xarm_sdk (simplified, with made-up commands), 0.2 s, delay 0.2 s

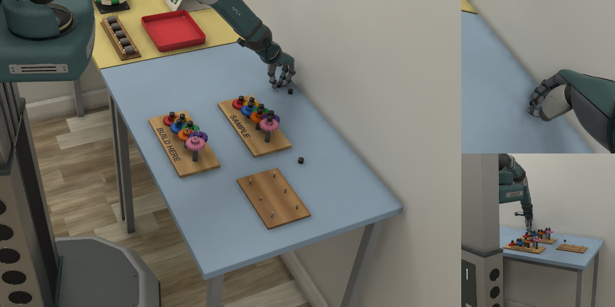R 668 361 16, 0 0 -100, 87 49 0, 16, tips 15 32 124, 24 62 126, 6 63 125. Base. Camera 280 -1133 1096, 12 73 -67, 99 -12 6
arm.set_servo_cartesian([667.6, 360.9, 15.6, 179.8, 0.1, 119.6])
arm.set_gripper_position(139)
arm.move_thumb(14.9, 31.8, 124.1)
arm.move_index(23.5, 62.3, 125.6)
arm.move_middle(6.1, 62.7, 125.3)
base.move(0.0, 0.0, 0.0)

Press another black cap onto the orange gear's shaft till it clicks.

arm.set_servo_cartesian([667.7, 361.1, 16.4, 179.8, 0.0, 119.6])
arm.set_gripper_position(67)
arm.move_thumb(15.1, 36.3, 124.5)
arm.move_index(23.5, 57.9, 125.5)
arm.move_middle(6.2, 58.3, 125.3)
